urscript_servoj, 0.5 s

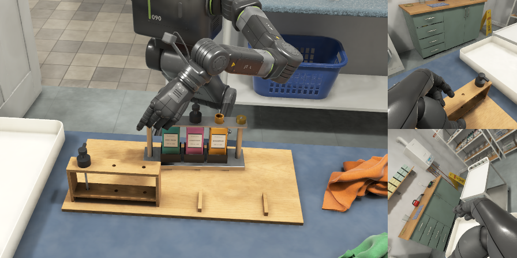R joints 118 49 -67 118 -128 93 -25, 499 -187 536, 83 52 -18, 50 -85 -17, 96, tips 15 -12 123, 21 106 124, 4 106 125, -13 107 122, -28 104 102. L joints 78 45 -54 80 80 -64 42, 626 206 232, 1 -57 -82, -100 -4 1, 27, tips 15 -18 125, 15 -76 126, 6 -43 74, -10 -40 66, -22 -39 59. Torso joints 295. Base. Camera 1506 694 933, -75 -31 -59, -40 92 3
servoj([2.0571, 0.8637, -1.1761, 2.0577, -2.2312, 1.6266, -0.4308]) # right
rq_move(0) # right
set_thumb([0.015, -0.012, 0.123]) # right
set_index([0.021, 0.106, 0.124]) # right
set_middle([0.004, 0.106, 0.125]) # right
set_ring([-0.013, 0.107, 0.122]) # right
set_little([-0.028, 0.104, 0.102]) # right
servoj([1.3566, 0.7827, -0.9491, 1.3890, 1.4003, -1.1185, 0.7408]) # left
rq_move(184) # left
set_thumb([0.015, -0.018, 0.125]) # left
set_index([0.015, -0.076, 0.126]) # left
set_middle([0.006, -0.043, 0.074]) # left
set_ring([-0.010, -0.040, 0.066]) # left
set_little([-0.022, -0.039, 0.059]) # left
set_torso([0.295])
set_base([0.000, 0.000, 0.0000])

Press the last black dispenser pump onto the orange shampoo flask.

servoj([2.0547, 0.8666, -1.1762, 2.0630, -2.2317, 1.6255, -0.4284]) # right
servoj([1.4672, 0.4353, -1.0645, 0.9855, 1.2420, -1.0448, 0.7389]) # left
rq_move(185) # left
set_index([0.015, -0.075, 0.126]) # left
set_middle([0.006, -0.044, 0.074]) # left
set_little([-0.021, -0.039, 0.059]) # left
set_torso([0.296])
set_base([0.000, 0.000, 0.0003])
